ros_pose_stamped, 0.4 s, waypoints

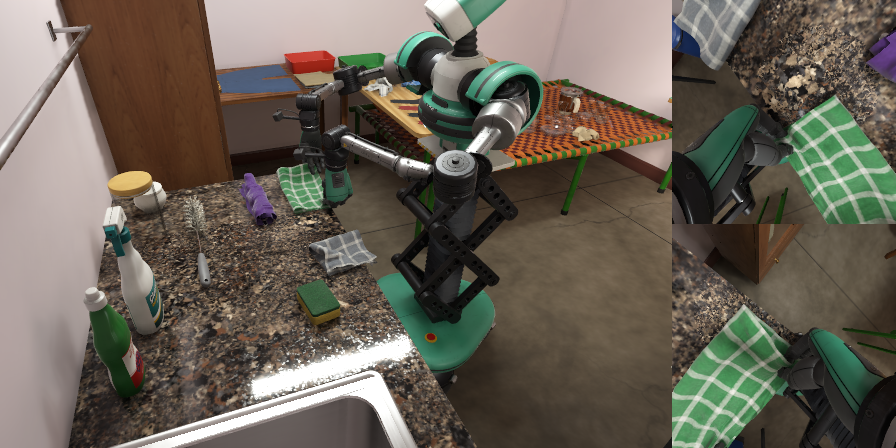R 456 -136 160, 1 67 -74, 0 -74 -67, 0, tips 12 45 123, 21 50 126, 2 51 128, -13 47 122, -27 49 109. L 464 44 158, -1 -67 -75, -1 -75 67, 0, tips 16 -41 125, 22 -51 126, 6 -45 124, -13 -47 121, -28 -49 110. Base. Camera 803 1080 826, -27 -77 -57, -94 34 -1
right_pose: {position: {x: 0.4562, y: -0.1357, z: 0.1603}, orientation: {x: -0.934, y: 0.003, z: -0.003, w: 0.357}}
right_gripper: {position: 0.0000}
right_thumb: {thumb_x: 0.0123, thumb_y: 0.0450, thumb_z: 0.1232}
right_index: {index_x: 0.0215, index_y: 0.0501, index_z: 0.1256}
right_middle: {middle_x: 0.0025, middle_y: 0.0511, middle_z: 0.1277}
right_ring: {ring_x: -0.0128, ring_y: 0.0472, ring_z: 0.1217}
right_little: {little_x: -0.0275, little_y: 0.0490, little_z: 0.1094}
left_pose: {position: {x: 0.4639, y: 0.0438, z: 0.1582}, orientation: {x: 0.935, y: -0.006, z: -0.005, w: 0.356}}
left_gripper: {position: 0.0000}
left_thumb: {thumb_x: 0.0155, thumb_y: -0.0411, thumb_z: 0.1247}
left_index: {index_x: 0.0219, index_y: -0.0512, index_z: 0.1260}
left_middle: {middle_x: 0.0059, middle_y: -0.0452, middle_z: 0.1240}
left_ring: {ring_x: -0.0130, ring_y: -0.0471, ring_z: 0.1212}
left_little: {little_x: -0.0280, little_y: -0.0487, little_z: 0.1095}
base: {forward: 0.0000, left: 0.0000, turn_left: 0.000}

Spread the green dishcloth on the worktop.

right_pose: {position: {x: 0.4554, y: -0.1361, z: 0.1619}, orientation: {x: -0.934, y: 0.003, z: -0.002, w: 0.357}}
right_thumb: {thumb_x: 0.0209, thumb_y: 0.0806, thumb_z: 0.1019}
right_index: {index_x: 0.0185, index_y: 0.0261, index_z: 0.1133}
right_middle: {middle_x: 0.0048, middle_y: 0.0362, middle_z: 0.1192}
right_ring: {ring_x: -0.0128, ring_y: 0.0479, ring_z: 0.1217}
right_little: {little_x: -0.0271, little_y: 0.0497, little_z: 0.1093}
left_pose: {position: {x: 0.4632, y: 0.0437, z: 0.1588}, orientation: {x: 0.935, y: -0.005, z: -0.006, w: 0.356}}
left_thumb: {thumb_x: 0.0206, thumb_y: -0.0807, thumb_z: 0.1020}
left_index: {index_x: 0.0182, index_y: -0.0260, index_z: 0.1138}
left_middle: {middle_x: 0.0048, middle_y: -0.0367, middle_z: 0.1191}
left_ring: {ring_x: -0.0130, ring_y: -0.0473, ring_z: 0.1216}
left_little: {little_x: -0.0277, little_y: -0.0491, little_z: 0.1095}
base: {forward: 0.0000, left: 0.0002, turn_left: 0.000}
